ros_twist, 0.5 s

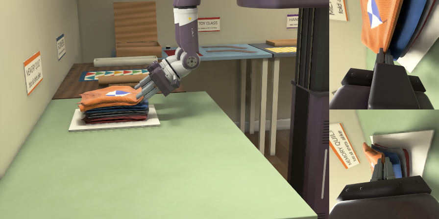R 549 -68 92, 82 1 -57, -57 -1 -82, 8. L 549 83 93, 82 1 -58, -58 -1 -82, 7. Base. Camera 599 1516 456, -9 -96 -27, -99 10 -3

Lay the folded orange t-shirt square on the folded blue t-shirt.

right_twist: {linear: {x: -0.005, y: 0.000, z: -0.003}, angular: {x: -0.01, y: 0.01, z: 0.00}}
right_gripper: {position: 0.006}
left_twist: {linear: {x: -0.005, y: 0.001, z: -0.004}, angular: {x: 0.00, y: 0.00, z: 0.00}}
left_gripper: {position: 0.006}
cmd_vel: {linear: {x: 0.000, y: 0.000}, angular: {z: 0.000}}
